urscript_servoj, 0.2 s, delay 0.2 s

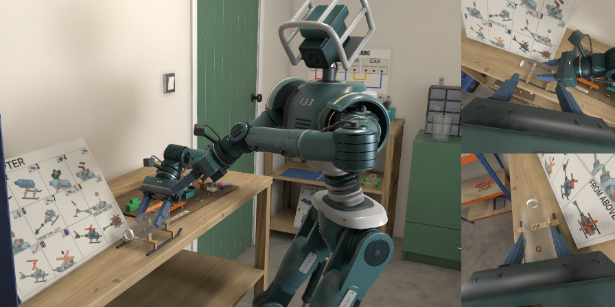R joints 51 9 -55 83 -138 62 6, 573 80 923, 46 53 -71, 75 -66 0, 51. L joints 98 63 -100 128 -127 46 52, 492 156 1044, 67 -39 -63, -49 -87 1, 74. Torso joints 409. Base. Camera 693 1364 1423, -25 -94 -24, -97 26 2
servoj([0.8908, 0.1559, -0.9610, 1.4456, -2.4143, 1.0838, 0.1119]) # right
rq_move(137) # right
servoj([1.7021, 1.1065, -1.7504, 2.2345, -2.2092, 0.8076, 0.9025]) # left
rq_move(82) # left
set_torso([0.409])
set_base([0.000, 0.000, 0.0000])

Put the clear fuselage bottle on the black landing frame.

rq_move(109) # right
set_base([0.000, 0.000, 0.0001])
